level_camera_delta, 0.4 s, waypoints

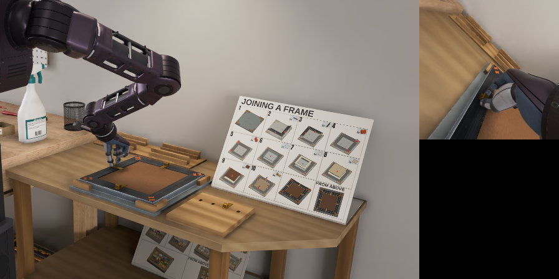R -266 548 1468, 0 100 0, 50 0 87, 2, tips 13 29 105, 13 51 105, 6 38 53, -9 36 47, -18 35 43. Base. Camera 585, 2 29 96, 100 -6 0

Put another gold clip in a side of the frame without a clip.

R500496500500500500508t501494500i500506500m500500500r500500500l501499501 B500500500
